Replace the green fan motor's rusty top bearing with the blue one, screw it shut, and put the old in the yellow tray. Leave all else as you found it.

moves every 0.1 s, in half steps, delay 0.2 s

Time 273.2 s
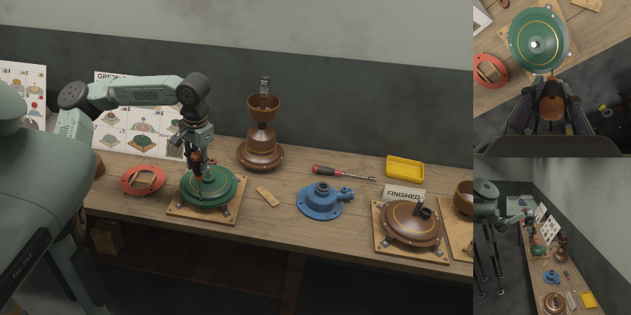C541 R477680448500600500570500429030e394644472

hold
R502496501500480500500
R502492501500456500500
R499490502501424498500
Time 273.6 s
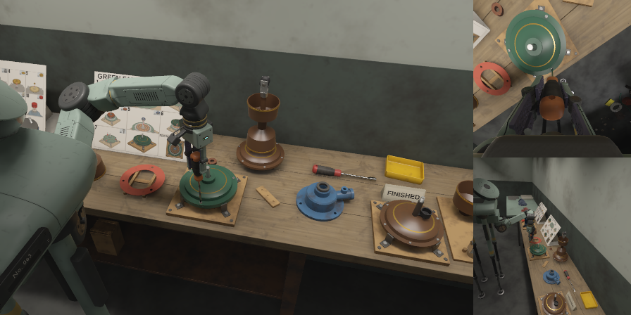C541 R477680448500600500567500426030e394645473

R494494501501396498500
R494498501500378500500
R497500500500372500500e487466484
R498500499500374500500e497494497
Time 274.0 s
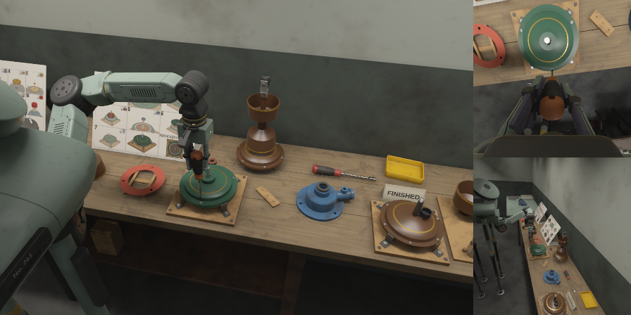C541 R476679448500600500597500476030e391638470

R497500497498376499500e497502500
R497500497500374500500e497498497
R497498497500376500500e500502500
R500500497500374500500e498494496
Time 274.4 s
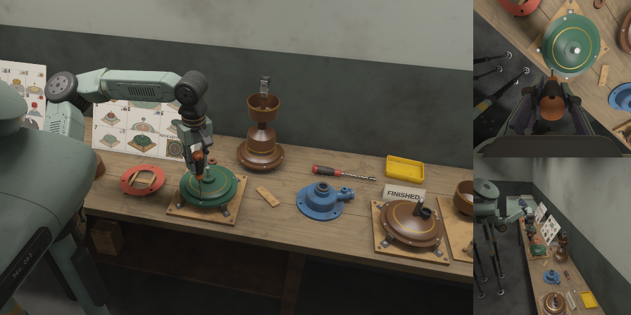C541 R476679448500600500579500561030e389634468

R500500497500374500500e498496499
R500500497500376500500e503504503
R500498497500374500500e503508505
R501500498500376500500e501498498
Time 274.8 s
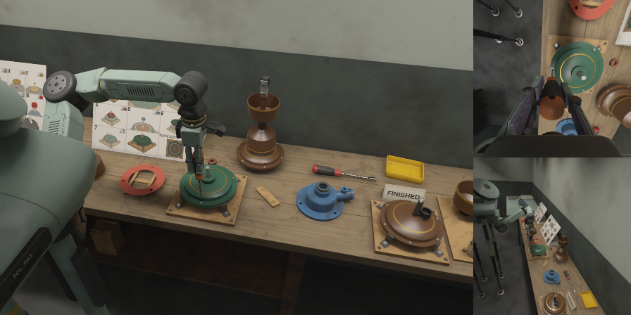C541 R476679447500600500501500600030e389633467

R503500497500376500500e501496498
R503500497500374500500e504502501
R504498498500376500500e504500501
R503500500500374500500e504496498
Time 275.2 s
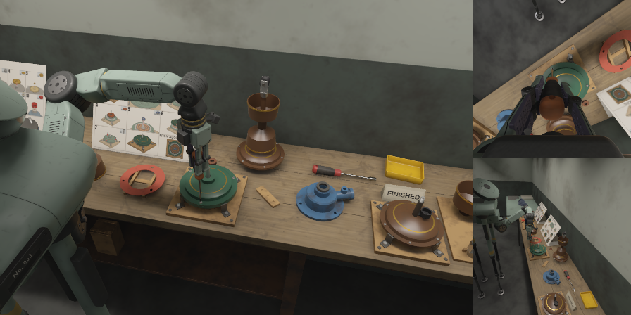C541 R476679447500600500423500564030e389634468

R503500500500374500500e504500501
R502500501500376500500e506510505
R503500503500378500500e503498500
R503506503500384500500
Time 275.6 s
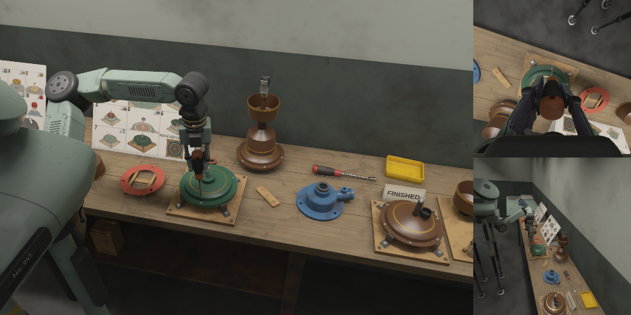C541 R477679446500600500402500479030e390634468

R502512501500404500500e493476487
R500508500500480500500e502514507
R498504499500562500500e512546523
R498504499500608500500
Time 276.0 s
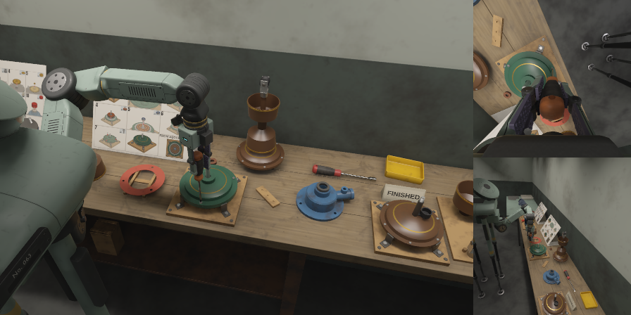C541 R477680447500600500441500419030e390631466

R497504497500616500500
R498504499500620500500
R497504500497620500500e506530512
R497504500497620500500e497508503
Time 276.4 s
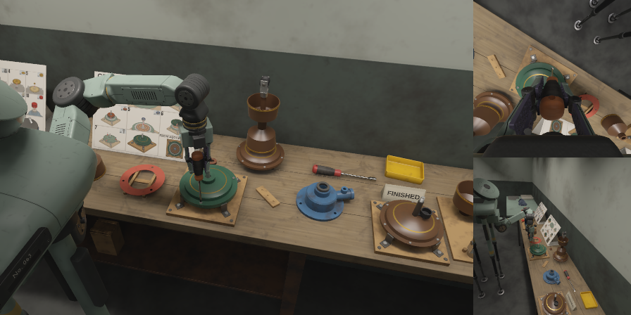C541 R477680446500600501402500479030e392640471

R497504500497622500500e496506502
R497504500500620500500e496500499
R497504500499620502500e499504502
R497504503499620502500e497502500
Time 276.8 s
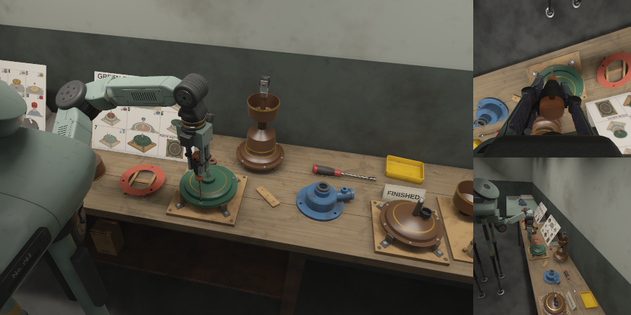C541 R476680447500600500419500559030e393643472

R497504503499620502500e498498499
R497504503500618500500e499506502
R499504502500618500500e500500500
R500504503502620501500e503500500
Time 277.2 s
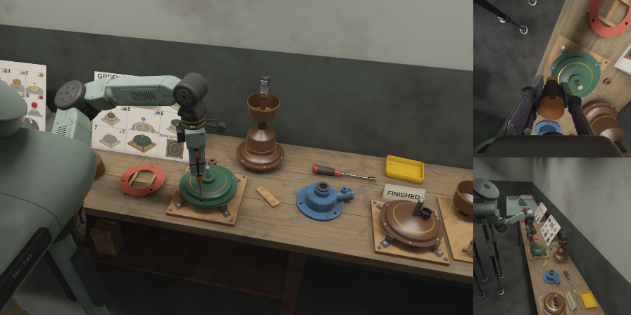C541 R476680447500600500490500599030e392643472

R502504504502620501500e503498500
R502502504500622500500e501498498
R502502504500618500500e503500500
R503502503502618501500e501494498
